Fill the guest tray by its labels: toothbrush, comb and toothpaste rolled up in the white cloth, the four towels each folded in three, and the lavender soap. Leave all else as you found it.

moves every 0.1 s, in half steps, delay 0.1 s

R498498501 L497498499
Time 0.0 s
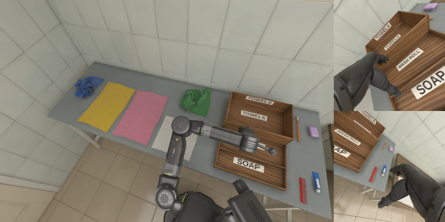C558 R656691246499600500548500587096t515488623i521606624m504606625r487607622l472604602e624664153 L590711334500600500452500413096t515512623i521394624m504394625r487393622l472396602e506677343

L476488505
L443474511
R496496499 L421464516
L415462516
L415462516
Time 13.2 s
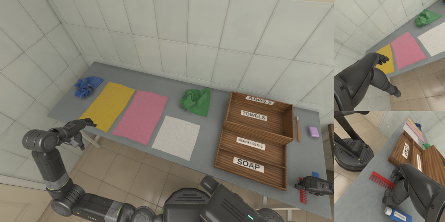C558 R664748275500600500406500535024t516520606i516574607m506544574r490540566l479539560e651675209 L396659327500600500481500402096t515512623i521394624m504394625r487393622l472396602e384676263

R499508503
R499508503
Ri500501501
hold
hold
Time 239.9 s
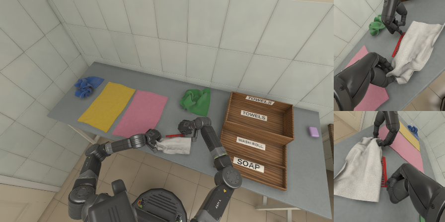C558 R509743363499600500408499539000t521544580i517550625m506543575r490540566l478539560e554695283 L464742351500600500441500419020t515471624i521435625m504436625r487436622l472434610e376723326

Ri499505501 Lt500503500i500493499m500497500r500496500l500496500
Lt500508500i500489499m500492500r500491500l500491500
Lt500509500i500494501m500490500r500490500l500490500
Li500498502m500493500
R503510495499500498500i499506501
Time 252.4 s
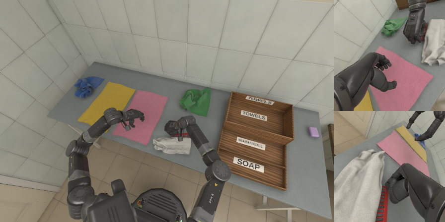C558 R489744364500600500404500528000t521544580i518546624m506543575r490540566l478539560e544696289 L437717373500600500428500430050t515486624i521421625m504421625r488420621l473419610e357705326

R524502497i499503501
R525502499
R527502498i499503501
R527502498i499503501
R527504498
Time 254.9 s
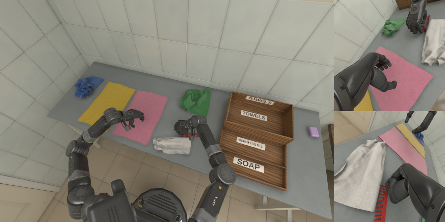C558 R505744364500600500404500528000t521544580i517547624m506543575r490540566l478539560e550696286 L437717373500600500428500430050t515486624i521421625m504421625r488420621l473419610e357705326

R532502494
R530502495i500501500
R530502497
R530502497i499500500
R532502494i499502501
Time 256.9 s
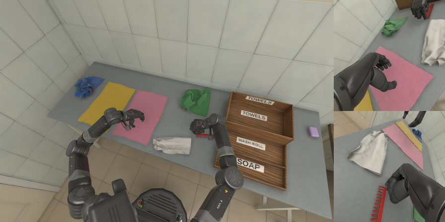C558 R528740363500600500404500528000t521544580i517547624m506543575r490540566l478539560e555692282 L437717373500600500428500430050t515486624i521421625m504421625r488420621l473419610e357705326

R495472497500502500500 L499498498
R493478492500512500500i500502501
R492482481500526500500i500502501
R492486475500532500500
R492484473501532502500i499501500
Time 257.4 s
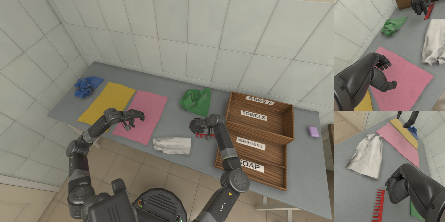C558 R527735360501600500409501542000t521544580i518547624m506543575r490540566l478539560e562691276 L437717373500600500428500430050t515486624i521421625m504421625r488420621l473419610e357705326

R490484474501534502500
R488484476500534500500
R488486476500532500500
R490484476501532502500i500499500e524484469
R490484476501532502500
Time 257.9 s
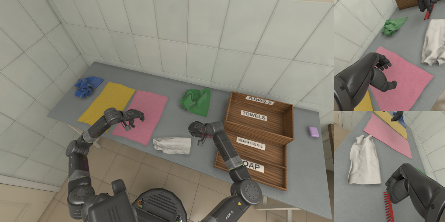C558 R524731354500600500426500568000t521544580i517548624m506543575r490540566l478539560e570689267 L437717373500600500428500430050t515486624i521421625m504421625r488420621l473419610e357705326

R490484476500532500500i500500501
R488486476500534500500
R489484478500534500500
R491484478499532503500
R490484476499532503500
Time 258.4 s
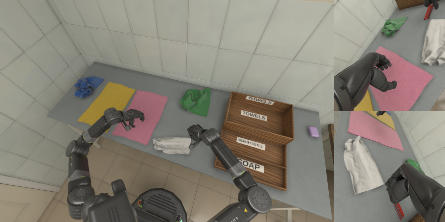C558 R521728349500600500447500585000t521544580i517547624m506543575r490540566l478539560e573686261 L437717373500600500428500430050t515486624i521421625m504421625r488420621l473419610e357705326

R490486476500534500500
R488486476500532500500
R488484476500532500500e503484497
R490484476500534500500
R491484478500534500500
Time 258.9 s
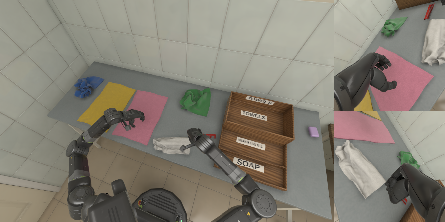C558 R519724343500600500475499597000t521544580i517547624m506543575r490540566l478539560e575683258 L437717373500600500428500430050t515486624i521421625m504421625r488420621l473419610e357705326

R489486478500530500500
R491490486500518500500
hold
hold
hold
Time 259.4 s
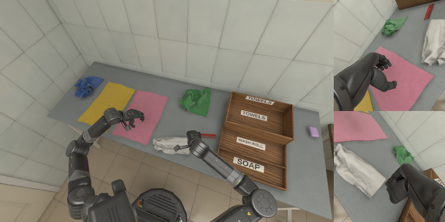C558 R517722339500600501493499600000t521544580i517547624m506543575r490540566l478539560e575681258 L437717373500600500428500430050t515486624i521421625m504421625r488420621l473419610e357705326

Rt500501502i499504501
Rt499498517i498518504m500501511r500499505l500500501
Rt497481538i498537504m498513533r499499523l501497514
Rt494458541i503551500m498544547r498524549l499510539
Rt495448526i505543497m498558538r497560550l495543547
Rt497460507m500550518r498561532l493566528
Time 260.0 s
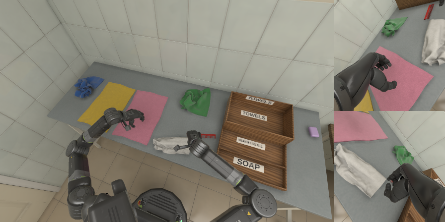C558 R517722339500600500493500600043t517518622i517586629m504567617r489547604l477539587e575681259 L437717373500600500428500430050t515486624i521421625m504421625r488420621l473419610e357705326

Rt499481498i503513496m501521502r499542508l496551507
Rt500493498m500509499r500518498l499524495
Rr500509498l500510495
R501498497t500504501i500499500m500498500r500501499l500501499 L503498495
R504500492500502500500t500506502i500501500m500499500r500496500 L517502480
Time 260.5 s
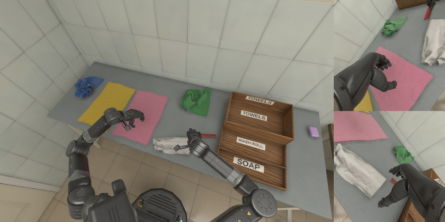C558 R517722339500600500493500600096t515489623i521602625m504605625r487604622l473598605e575681259 L437717373500600500428500430050t515486624i521421625m504421625r488420621l473419610e357705326

R506502486500506500500t500510502i499500500m500497500r500493500l500498501 L532506461502496499500
R507502481500506500500t500506500i500501499m500497500r500497500l499497501 L541510452502494499500
R507502481499506498500t500505499i500494499m500493500r500494500l499496502 L545510448500494500500
R507502483499506498500t500507499i501493499m500488500r500490500l500495502 L545510448500494500500
R507504483500506500500t500511500i500494499m500488500r500488500l500493501 L543510449500494500500
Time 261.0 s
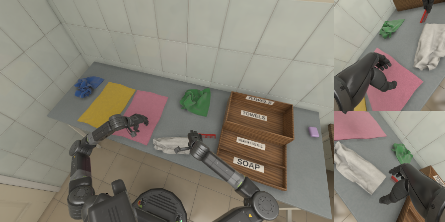C558 R519723336500600500497500600085t515499625i521598627m504599625r487599622l473593608e576681256 L445719364500600501431500428050t515486624i521421625m504421625r488420621l473419610e361708327

R507504483500506500500t500513500i500492499m500488500r500488500l500490501 L541510452500494500500
R505502484500506500500t500511500i500488500m500488500r500489500l500494500 L540508452500496500500
R503500489t500504500i500489500m500495500r500495500l500496500 L527504466
Rt500503500i500495500m500495500r500496500
Rt500501500m500499500
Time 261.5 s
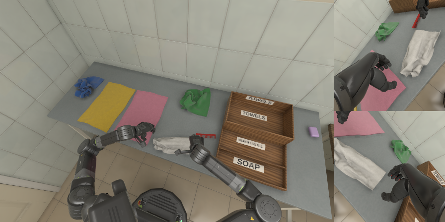C558 R520724333500600500502500600054t515513624i521582625m504582625r487581622l473583609e578682253 L455722352500600501434501425050t515486624i521421625m504421625r488420621l473419610e370712330

R497498499t500506500i500498500m500498500
Rt499500500i500499500
Rt500505500i500496500m500498500 L499498498
R494502495500502500500t500501500m500496500r500497500l500497500 L504504492500496500500t500498500i500501500m500501500r500503500l500503499
R485514492500504500500t500506500i500497500m500498500 L509518482500494500500t501490499i500505500m500503499
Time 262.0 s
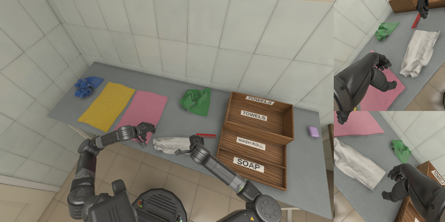C558 R520724333500600500502500600048t515516624i521579625m504580625r487580622l473582609e578682253 L455722352500600501434501425050t515486624i521421625m504421625r488420621l473419610e370712330

R476522491500504500500t500501500m500499500r500498500l500499500 L514528472501492497500t500495500i500504500m500505500r500504500l500502500
R472524492502506499500t500501500i500499500m500499500r500496500l500496500 L515530468501490497500t500500501i500501500m500502500r500504500l500503500
R472524492502506499500t501509498i500494499m500496499r500494500l500494500 L515530468502490499500t500494500i500504500m500502500r500506500l500505500
R474524489502506499500t500501500i500498500m500498500r500498500l500499500e489510518 L516530470502492499500t500500501i500501500m500501500r500501500l500501500
R474524491502506499500t500503500i500495500m500495500r500495500l500496500e491506518 L516530470502492499500t500495500i500504500m500505500r500505500l500505500
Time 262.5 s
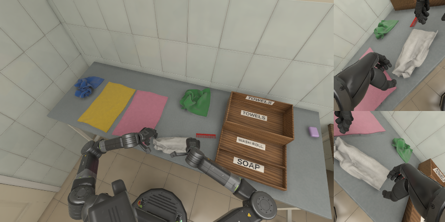C558 R514731331500600501507499600036t516523624i521574625m504575625r488573622l473575609e576686257 L460730345501600502440502420038t515479624i521426625m504425625r488427621l473425609e374718328

R474524491502506499500t499501501i500496501r500495500l500495500e489512518 L516530470502490499500t500496500i500504500r500505500l500505500
R479522492500504500500i500495500m500495500l500495500 L511526476502492499500m500505500r500505500l500505500
R488518495t500503500i500496500m500495500l500497500 L507520487i500504500m500504500
R497514497t501507499i500495499m500498500 L501516496t500494499i500502500m500501500l500501500
R499512498t500501500i500499500m500499500 L497514499t500499500i500501500m500501500
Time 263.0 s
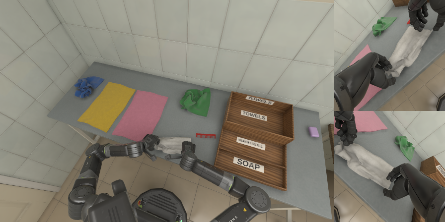C558 R509737329500600501510499599028t515525624i521568625m504569625r488568622l472571609e574689260 L463737340501600503445503416028t515474624i521431625m504431625r488432621l473430609e377723326

R499512498t500505499i500497499m500499500 L497514499t500496499i500501500m500501500
R499512498t499498500i500501500 L499514498t500502500
R499510498 L499512498t500502500
R499510498 L499512498
R499512498 L499514498
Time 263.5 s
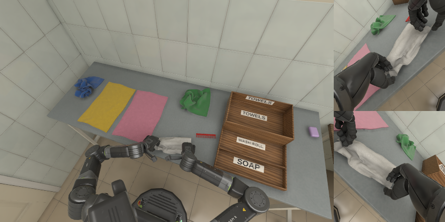C558 R510740329500600501510499599024t515528624i521566625m504567625r488568622l472570609e574690260 L463741340501600503445503416025t515472624i521433625m504432625r488432621l473430609e376724324

R499514498 L499514498
R499510498 L497510499
L497504499
hold
R497498499
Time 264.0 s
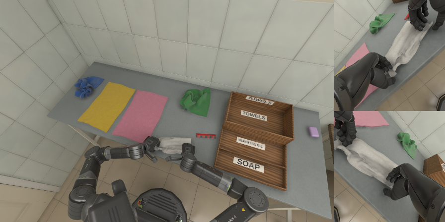C558 R510743329500600501510499599025t515527624i521567625m504567625r488568622l472570609e573692260 L463744340501600503445503416026t515473624i521433625m504433625r488432621l473430609e375725323

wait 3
Lt500501501
Li500500501
hold
Lt499502500m501500501
hold
hold
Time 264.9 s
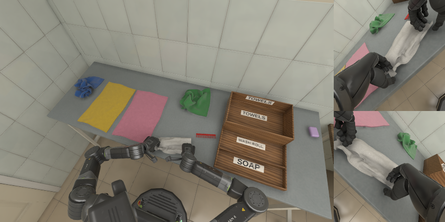C558 R509743329500600501510499599025t515527624i521567625m504567625r488568622l472570609e573692260 L463744340501600503445503416026t515473625i521433626m504432625r488432621l473430609e375725323

Li500500499
Lt500499500
Lm499500500
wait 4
Lt501499499
hold
Lt501500500
hold
Lm500499500
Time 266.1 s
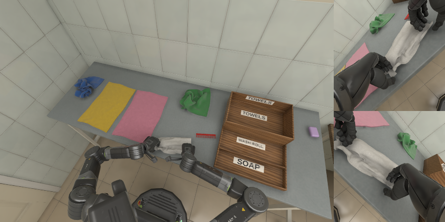C558 R509743329500600501510499599025t515527624i521567625m504567625r488568622l472570609e573692260 L463744340501600503445503416026t515473624i521433625m504433625r488432621l473430609e375725323

hold
hold
Lt499500500
Lt499501500
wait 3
L499500498501500497500
R499500498 L499502498503500497500
L497504499503500497500
Rt500501500i500499500m500498500r500498500l500498500 L497504499503500497500t500498500i500501500m500501500r500502500l500502500
Rt501504500i500498500m500499500r500495500l500494500 L500504500t501495499r500505500l500505500
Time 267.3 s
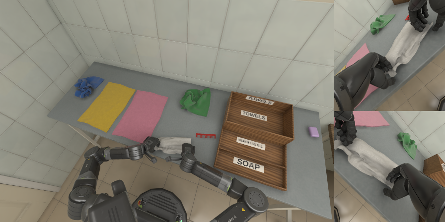C558 R509743329500600501510499599025t515527624i521567625m504567625r488568622l472570609e573692260 L463744340503600505445506417026t515474624i521433625m504433625r488432621l473430609e374726322

Rt500501500i500499500m500498500r500498500l500498500 L501506502t501487497i499505499m500503499l500505500
R500500500t500503500i500499500r500495500l500495500 Lt502477493i499510497m500506498
Rt501512497i500494499m500496499r500496500 L501504502502500499500t502477492i499511497m500506498r500502500l500502500
Rt500503500i500497500m500497500r500498500l500498500 L503502501t502480491i500512496m500507498r500502500l500502500
Rt500506498i500497499r500498500l500498500 Lt502485493i500511497m501506499r500503500l500503500
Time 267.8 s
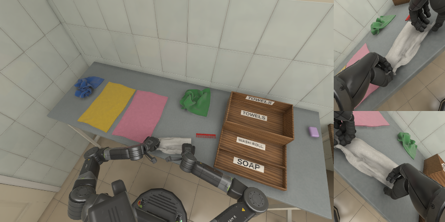C558 R510744329500600501510499599018t515532624i521564625m504565625r488562622l472564609e573692260 L463744341504600506445507417000t516455619i520441623m504438623r488437621l473435609e373726322

Rt499495502i500501501 L500500500
Rt500501500i500499500r500497500l500497500 L501500502t502487494i499512496m500504499r500503500l500503500
Rt501513496i500493498m500496498 Lt502488495i499512496m500505499r500504500l500504500
Rt503527489i499485495m500492497r500497500l501497500 Li499513495
Rt503527487i499485494m500492496 L499500498t503487494m500504499r500503500l500503500
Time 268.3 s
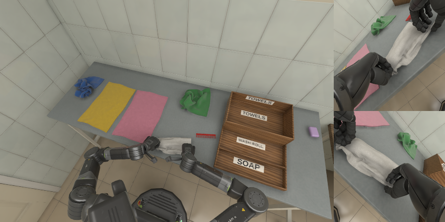C558 R510744329500600501510499599003t516541621i521558624m504561624r488559622l472561609e573692260 L463744341504600506445507417000t516449617i520443624m504445622r488442621l472440609e374726322

Rt503519490m500494498r500498500l500498500 Li500514495m500504500r500503500l500503500
Rt504516492i500487495m500495499r500498500l500498500 Lt503487493m500504499
Lt503486493i499515494r500502500l500502500
Rt504516492i500486495r500498500l500498500 Li498515494m500504498r500502500l500502500
Rt503517492i499485495m500494498r500498500l500498500
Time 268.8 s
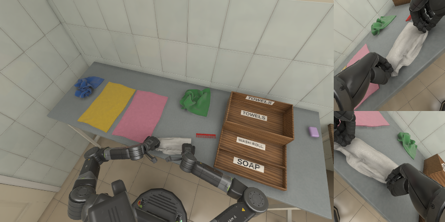C558 R510744329500600501510499599000t515549619i521557624m504556624r488555622l472557609e573692260 L463744341504600506445507417000t515447618i520443624m504447623r488447622l472445609e374726322

Rt503517491i499484494r500498500l500498500 Lt504486493i500516494
Rt503518491m501493498r500498500l500498500 Lr500501500
Ri499483493r500498500l500498500 Lt504486492m501505498
Rt504519490m501492497r500498500 Lt503485492r500501500l500501500
R500492500500502500500 L499496498i497516494
R501486502i498483493l500499500 L500490500499500503500t503485492
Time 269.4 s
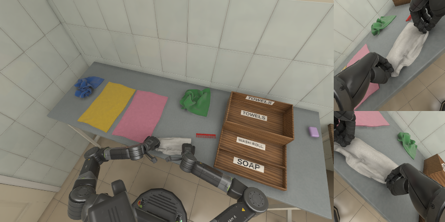C558 R510744329500600501510499599000t515549620i522556625m504556625r488552622l472554609e573692260 L463744341504600506445507417000t515447618i523444625m504447623r488448622l472446609e374726322

R499482504500502500500r500499500 L501484502i497516493m500506498r500501500l500501500
R501482504500502500500 L501482502498500501500t504484491i498517492l500501500
R501482502500502500500 L501480502496500501500r500501500e506486513
R501482502498502501500t504520489m500492496l500499500 L500482500r500501500l500501500
R499482503498502501500 L500482500499500503500i496516493m501505498
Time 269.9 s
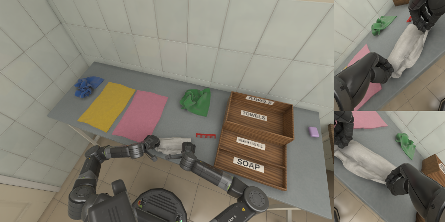C558 R510740330500600501512499599000t515549620i522556625m504555625r488551622l472554609e573690261 L463740342503600504445505416000t515446618i524446625m504449623r488449622l472447609e376723325

R501482502500504500500 L501482502499500503500m501505498r499500500l501500500
R501482502 L501482502496500501500r500499500l500499500
R501482502500502500500 L500482500496500501500
R501482504 L498482501t504486492
R501482502500502500500 L499482503499500503500t502494496i499512496m500503499
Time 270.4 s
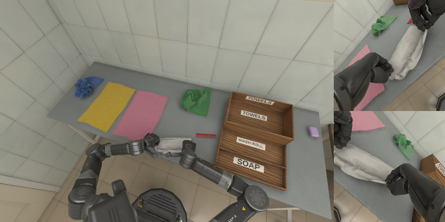C558 R510736331500600500515500599000t515549620i522556625m504555624r488551622l472553609e573689262 L464737342501600501445502416000t515446618i522445625m504449623r488449622l472447609e378722327

R500488500499502498500 L500488500t501502500i499507498m500501500
Lt500510503i500502500m500498501
L499498498t499511503i499500500m500497501
Ri498483492 Lt499510503i500500501
Lm500497501
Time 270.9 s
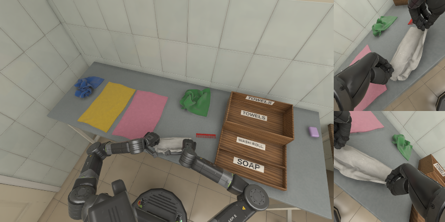C558 R510734332501600500516500599000t515549620i522556625m504555624r488551622l472553609e573687262 L464734343500600501445501416000t515451619i522444626m504449624r488449622l472447609e379721328

Lt499512503i500501501m500499501
Lt500505502i500504500m500503501
L497498499
hold
Li499502500
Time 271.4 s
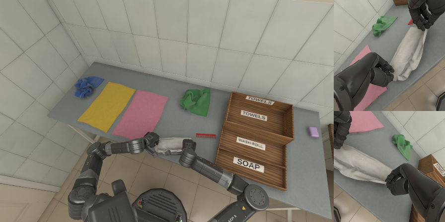C558 R510734332501600500516500599000t515549620i521556625m504555624r488551622l472553609e573687262 L464734343500600501445501416000t514463623i522448626m504449626r488449622l472447609e379720328

Lt501499501
hold
Lt501497501i499501500
Lt501496501
Lt500495500
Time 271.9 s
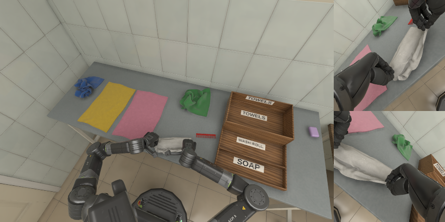C558 R510734332501600500516500599000t515549620i521556625m504555624r488551622l472553609e573687262 L464734343500600501445501416000t515462624i521450626m504450625r488449622l472447609e379720328

Lt501491497i500505498m501502499
Lt502486494i500508496m501503498
Lt501491496i500506497
Lt501497499i499503499m500501500
Lt501499500i499503499
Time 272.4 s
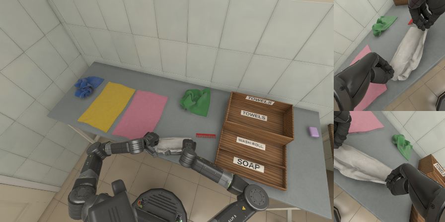C558 R511734332501600500516500599000t515549620i521556625m504555624r488551622l472553609e573687262 L464734343500600501445501416000t515457623i522449625m504450625r488449622l472447609e379720328

hold
hold
Lm500500499
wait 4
Lt500497498m500501500
hold
hold
hold
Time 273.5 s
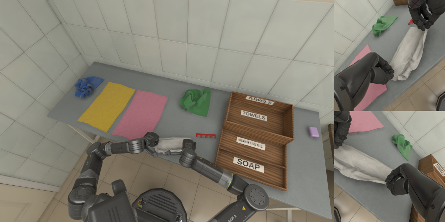C558 R510734332501600500516500599000t515549620i521556625m504555624r488551622l472553609e573687262 L464734343500600501445501416000t514459624i521449625m504450625r488449622l472447609e379720328

hold
hold
hold
hold
Lt501497500
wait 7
Lt501497499
R498498501500496500500 L499498496i500502500
R500498500500486500500 L503500491501496497500t500500499i500499500m500498500r500498500l500498500
R502496499500476500500 L508502485505494496500t500503500i500496500m500495500r500496500l500496500
R501496497501472502500e512490479 L509502482505494496500t500506501i500497499m500492501r500493500l500494500
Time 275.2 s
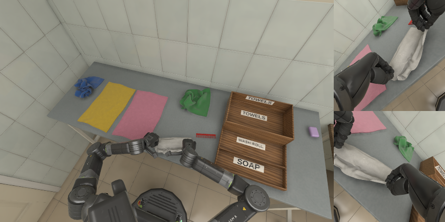C558 R511734332501600500509500600000t515549620i521556625m504555624r488551622l472553609e573687262 L464735342501600501447502415000t514459624i521449626m504450625r488448622l472446609e379721328

R500498500501470502500 L509500482505492496500t501502500i500494500m500495500r500496500l500496500
R500498500500470500500i498483493 L507502483506492498500t501505500i500490500m500494500r500494500l500494500
R500496500500470500500 L507502483506494498500t500502500i500495500m500498500r500498500l500498500
R502496499502470499500 L507502483505494496500t500505500i500494500m500495500r500495500l500495500
R502498499502470499500r500499500 L507502483505492496500
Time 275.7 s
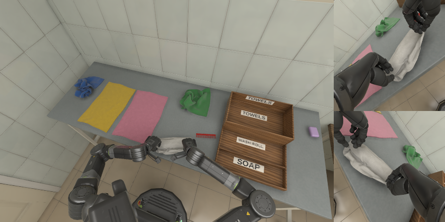C558 R511734332500600500478500598000t514549620i519556625m503555624r488551622l472553609e576686256 L467736337504600507453508412010t515466624i521441626m504441625r488440621l472438609e384724327

R502498499500472500500t505520489 L507502483505492496500t500505500i500495500m500495500r500495500l500495500
R500498500500472500500i501482492 L509502482506494498500t500503500i500497500m500497500r500497500
R500498500500470500500 L508504485506494498500t500505500i500496500m500496500r500496500l500496500
R499498498501474502500 L508504485505494496500t500503500m500497500
R499496498501486502500i495484493m501492497 L503508491504496499500
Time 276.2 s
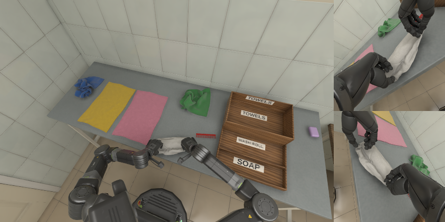C558 R512734332500600500455500589000t517550620i526555625m504554624r488550622l472553609e577685254 L469737334505599512458513410021t515471624i521435626m504435625r488434621l472433609e388727326

Rl501499500 L500510494
R497498499 L499512498
Ri496483492 L499512498
L499512498
Ri498482492 L499512498
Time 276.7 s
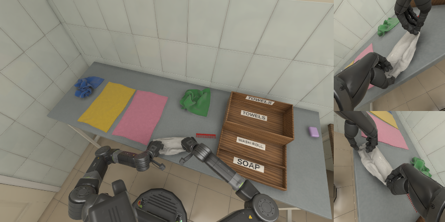C558 R511734332500600500452500588000t515550620i519557626m503553624r488550622l473552609e577685254 L470740333505599513459514410024t515472624i521434626m504434625r488433622l472432609e388729324

L499512498
L499512496
Rr500499500 L499512496
Rt504520489 L499510498
L499508498
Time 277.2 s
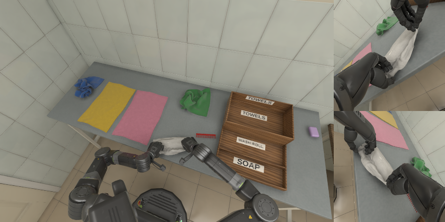C558 R511733332500600500452500588000t515550620i518557626m504554625r488550622l473552609e577685254 L470743333506599513459514410023t514472624i521434626m504434625r488433622l472432609e387730323

hold
hold
Ri501480491m501492496 Lt502502501
hold
hold
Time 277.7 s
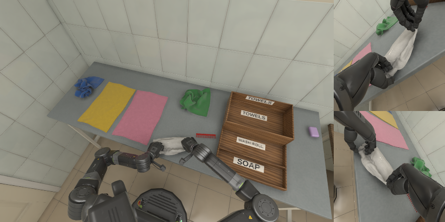C558 R511734332500600500452500588000t514550620i517557626m503555625r488549622l473552609e577685254 L470743332506599513459514410023t514471624i521434626m504434625r488433622l472432609e387730323

Lt502503501
Lt503503501
hold
hold
Lt503504502
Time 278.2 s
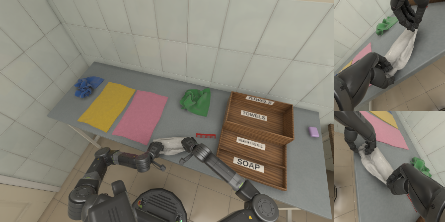C558 R511734332500600500452500588000t514550620i517558626m503555625r488549622l473552609e577685254 L470743333506599513459514410023t514472624i521434626m504434625r488433622l472432609e387730323

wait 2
Lt503504501
Lt504504501
Lt504505501
hold
Lt504505500
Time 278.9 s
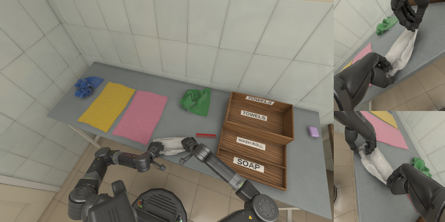C558 R511733332500600500452500588000t514550620i517558626m503555625r488549622l473552609e577685254 L470743333506599513459514410023t515472625i521434626m504434625r488433622l472432609e387730323

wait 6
Lt504505502
hold
hold
hold
hold
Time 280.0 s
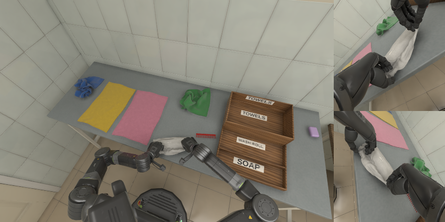C558 R511733332500600500452500588000t515550620i517558626m503555625r488549622l473552609e577685254 L470743333506599513459514410024t515472625i521434626m504434625r488433622l472432609e387730323

Lt503502501i500501500m500501500r500501500l500501500
L500508500t502500500i500502500m500502500r500502500l500502500e496496501
L500508500502500499500t501494499i500504499r500506500l500506500
L501508502t502485496i500508498m500503499r500506500
Lt503477493i499511497m500505498l500504500
Lt503476490i499512496m500507497r500503500l500502500
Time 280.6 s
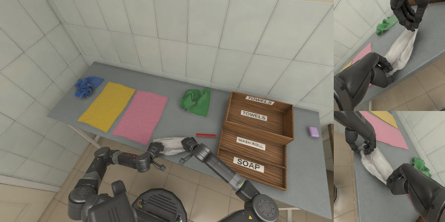C558 R511734332500600500452500588000t515550620i517558626m503555625r488549622l473552609e577685254 L471744333506599513459515410010t516464623i521440624m504437625r488439622l472437609e387729323

L501500502t502481492i499511496m500507498r500502500l500502500
L500496500502500499500t501487494i500509497r500502500l500503500
Lt502489496m500502500r500502500
L498498501t502486494i500513496m500503500r500503500l500503500
L499498503t502483491i499515494m500504499
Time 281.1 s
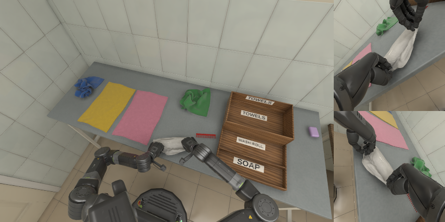C558 R511734332500600500452500588000t515550620i517558626m503555625r488549622l473552609e577685254 L471744333506599514459515410000t516453620i521442624m504444623r488442622l472441609e387729323

L499498503t502482491i499517494m500505499r500503500l501503500
Lt502481490
Lr500502500
Lt502480489i498518493m501505498r500502500l500502500
Lt502479489r500502500
Ll500502500
